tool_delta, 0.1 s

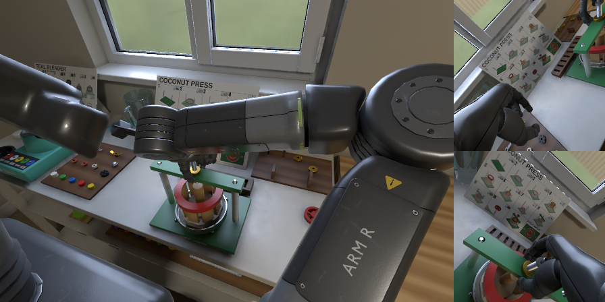R -91 367 367, -2 100 4, 33 -3 94, 30, tips 16 22 124, 24 67 125, 7 67 125, -10 43 56, -22 42 51. L -414 334 471, 0 100 0, -71 0 -71, 14, tips 15 -26 124, 15 -67 126, 7 -43 74, -10 -40 66, -22 -39 59. Base. Camera 1288, -2 64 77, 100 4 0

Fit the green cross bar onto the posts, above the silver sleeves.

R501500504500500500485t503527492i498488497m499487495r500500500l500500500 L500500500t500501500i500500500m500500499r500500500l501500499 B500500500
